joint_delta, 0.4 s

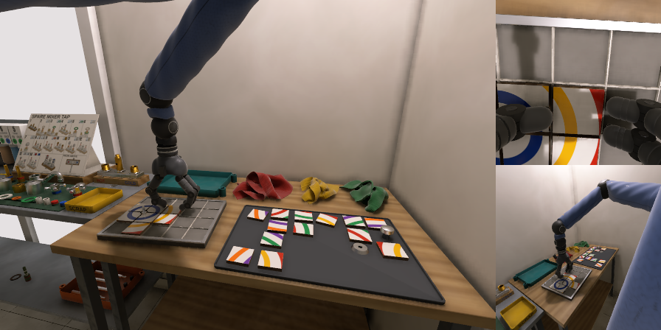R joints 110 14 -122 112 -58 8 -111, 658 24 37, 0 1 -100, 43 -90 0, 50, tips 0 -37 161, 15 36 162, -15 36 162. Torso joints 634. Base. Camera 225 -571 390, 79 54 -29, 56 -83 -1

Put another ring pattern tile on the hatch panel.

R525542512514477522572501t500500500i500500500m500500500
